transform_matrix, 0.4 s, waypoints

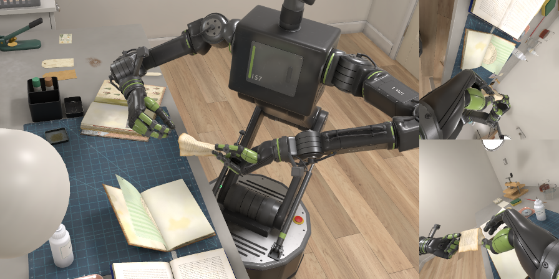R 485 -136 255, -4 92 -38, 99 9 10, 15, tips 15 32 125, 23 62 125, 6 62 125, -10 40 66, -21 39 60. L 477 8 243, 30 -90 30, -22 24 94, 0, tips 13 -41 124, 19 -53 126, 6 -45 63, -10 -43 56, -22 -42 51. Camera 1280 329 1024, -69 -30 -65, -46 89 8
right matrix: -0.126 0.991 -0.044 0.485 0.375 0.089 0.923 -0.136 0.918 0.100 -0.383 0.255; gripper: 0.015; thumb: 0.015 0.032 0.125; index: 0.023 0.062 0.125; middle: 0.006 0.062 0.125; ring: -0.010 0.040 0.066; little: -0.021 0.039 0.060
left matrix: 0.928 -0.225 0.297 0.477 0.348 0.244 -0.905 0.008 0.131 0.943 0.305 0.243; gripper: 0.000; thumb: 0.013 -0.041 0.124; index: 0.019 -0.053 0.126; middle: 0.006 -0.045 0.063; ring: -0.010 -0.043 0.056; little: -0.022 -0.042 0.051

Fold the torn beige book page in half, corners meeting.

right matrix: -0.282 0.959 -0.023 0.490 0.575 0.189 0.796 -0.143 0.768 0.211 -0.604 0.245; thumb: 0.015 0.031 0.124; index: 0.024 0.062 0.125
left matrix: 0.877 -0.019 0.481 0.484 0.478 0.153 -0.865 -0.012 -0.057 0.988 0.144 0.196; thumb: 0.017 -0.059 0.117; index: 0.020 -0.034 0.118; middle: 0.007 -0.044 0.063; little: -0.021 -0.042 0.051
